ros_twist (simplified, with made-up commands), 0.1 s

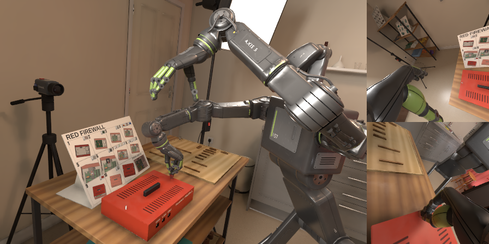R 498 -152 107, 0 1 -100, -100 -1 0, 0, tips 14 41 125, 23 47 125, 7 50 124, -10 40 65, -21 39 58. L 576 122 479, 0 0 -100, -100 0 0, 96, tips 15 12 123, 21 -106 124, 4 -106 125, -13 -107 122, -28 -104 102. Base. Camera 708 724 568, -25 -93 -25, -97 23 11

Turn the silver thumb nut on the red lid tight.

right_twist: {linear: {x: 0.010, y: -0.012, z: -0.003}, angular: {x: 0.07, y: -0.03, z: -2.20}}
right_gripper: {position: 0.000}
right_thumb: {thumb_x: 0.000, thumb_y: 0.000, thumb_z: 0.000}
right_index: {index_x: 0.000, index_y: 0.000, index_z: 0.000}
right_middle: {middle_x: 0.000, middle_y: 0.000, middle_z: 0.000}
right_ring: {ring_x: 0.000, ring_y: 0.000, ring_z: -0.010}
right_little: {little_x: -0.005, little_y: -0.001, little_z: -0.012}
left_twist: {linear: {x: 0.005, y: -0.005, z: -0.002}, angular: {x: 0.00, y: 0.00, z: 0.00}}
left_gripper: {position: 0.096}
left_thumb: {thumb_x: 0.000, thumb_y: 0.000, thumb_z: 0.000}
left_index: {index_x: 0.000, index_y: 0.000, index_z: 0.000}
left_middle: {middle_x: 0.000, middle_y: 0.000, middle_z: 0.000}
left_ring: {ring_x: 0.000, ring_y: 0.000, ring_z: 0.000}
left_little: {little_x: 0.000, little_y: 0.000, little_z: 0.000}
cmd_vel: {linear: {x: 0.000, y: 0.000}, angular: {z: 0.00}}
